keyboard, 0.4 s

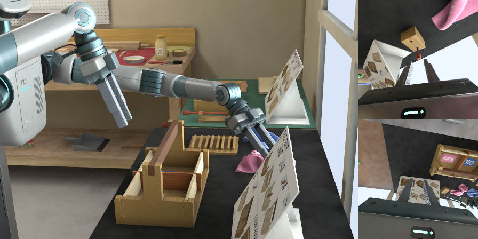R -148 375 1163, 36 93 -4, 14 -1 99, 34. L 276 615 1478, 50 65 -58, 75 0 66, 38. Base. Camera 1559, -1 31 95, 100 3 0

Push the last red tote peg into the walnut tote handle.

R> a4 r15 s55 j2 L> s1
